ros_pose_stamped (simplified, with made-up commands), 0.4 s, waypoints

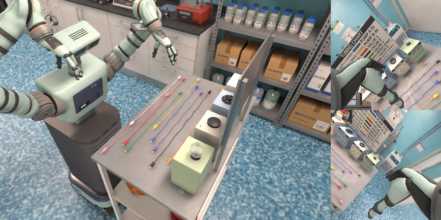R 300 -166 472, 0 0 -100, 100 0 0, 81, tips 13 -10 103, 18 89 104, 3 90 105. L 458 168 410, 0 0 -100, -100 0 0, 81, tips 13 10 103, 17 -89 104, 3 -81 105. Base. Camera 892 -504 864, -39 62 -68, 84 54 1
right_pose: {position: {x: 0.3001, y: -0.1657, z: 0.4720}, orientation: {x: 0.707, y: 0.707, z: -0.001, w: 0.000}}
right_gripper: {position: 0.0806}
right_thumb: {thumb_x: 0.0126, thumb_y: -0.0103, thumb_z: 0.1033}
right_index: {index_x: 0.0178, index_y: 0.0890, index_z: 0.1043}
right_middle: {middle_x: 0.0034, middle_y: 0.0896, middle_z: 0.1053}
left_pose: {position: {x: 0.4581, y: 0.1675, z: 0.4101}, orientation: {x: 0.708, y: -0.707, z: 0.000, w: 0.000}}
left_gripper: {position: 0.0806}
left_thumb: {thumb_x: 0.0127, thumb_y: 0.0103, thumb_z: 0.1033}
left_index: {index_x: 0.0168, index_y: -0.0891, index_z: 0.1042}
left_middle: {middle_x: 0.0035, middle_y: -0.0811, middle_z: 0.1049}
base: {forward: 0.0000, left: 0.0000, turn_left: 0.000}

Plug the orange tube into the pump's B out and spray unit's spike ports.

right_pose: {position: {x: 0.3005, y: -0.1659, z: 0.4720}, orientation: {x: 0.707, y: 0.707, z: -0.001, w: 0.000}}
left_pose: {position: {x: 0.4584, y: 0.1673, z: 0.4100}, orientation: {x: 0.708, y: -0.706, z: 0.000, w: 0.000}}
left_gripper: {position: 0.0600}
left_index: {index_x: 0.0137, index_y: -0.0890, index_z: 0.1043}
left_middle: {middle_x: 0.0045, middle_y: -0.0368, middle_z: 0.0644}
base: {forward: 0.0001, left: -0.0001, turn_left: 0.000}
